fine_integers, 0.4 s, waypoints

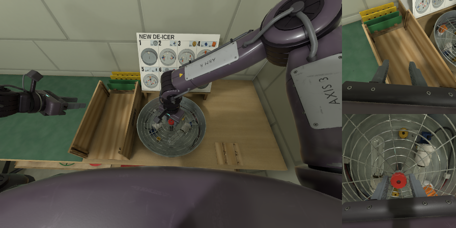R 425 12 103, 0 0 -100, 54 84 0, 43. L 425 405 250, 55 -32 -77, -50 -87 0, 43. Base. Camera 123 5 686, 51 1 -86, 3 -100 0
42494,1159,10337,8753,30165,-20,4326,42523,40526,25008,27023,-7271,9805,4334,0,0,0

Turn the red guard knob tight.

42471,1119,10377,8766,30158,-16,2738,42501,40550,25010,27026,-7276,9809,4334,-7,-8,1
